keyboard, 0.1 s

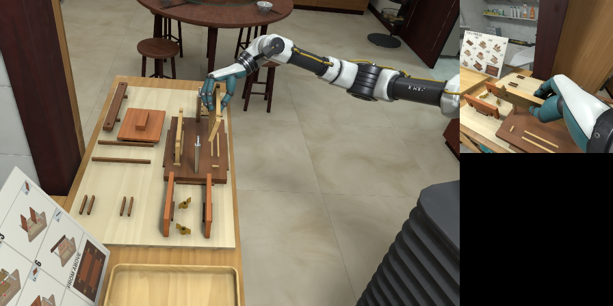R 19 576 905, -14 81 -56, -97 -23 -10, 8, tips 14 34 124, 20 58 126, 4 57 125, -12 57 121, -28 54 110. Base. Camera 777, 7 63 77, 99 -10 0

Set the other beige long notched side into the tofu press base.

> d3 f12 w9 j1 x8
